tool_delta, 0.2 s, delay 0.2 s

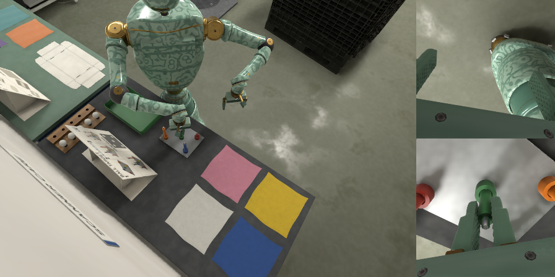R -111 1150 654, -1 100 1, -98 -1 -18, 15. L 198 1127 830, 0 100 0, -99 0 -16, 110. Base. Camera 1227, 3 88 47, 100 -4 0

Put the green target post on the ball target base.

R500500503500500501485 L501500500 B500500500
